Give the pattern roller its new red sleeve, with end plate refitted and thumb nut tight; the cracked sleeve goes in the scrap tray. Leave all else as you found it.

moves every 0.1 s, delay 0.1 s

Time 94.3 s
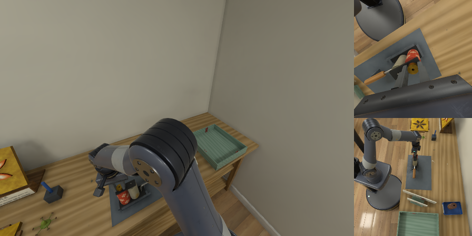C533 R433645322500600500400500492026e495540286

R501501501500560500500
R501501501500561500500
R501501500500561501500
R501501500500559501500
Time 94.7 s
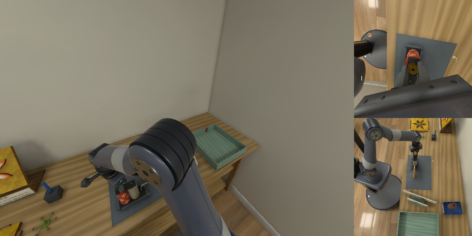C533 R433645322500600500440500580026e495540286

R501501501500560500500
R501501501500560500500
R502501500500557500500
R502501500500540500500
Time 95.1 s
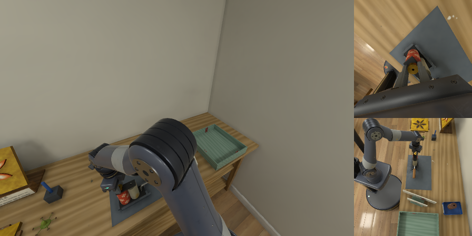C533 R433645322500600500519500598026e495540286

R502500500500523500500
R502500500500510500500
hold
hold
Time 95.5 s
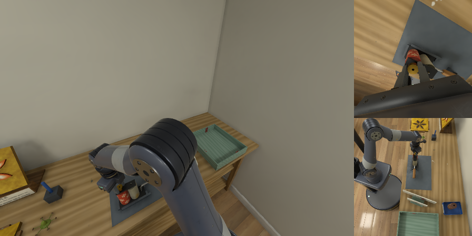C533 R433645322500600500531500595026e495540286

R501501500500500500512
hold
R501500500
hold
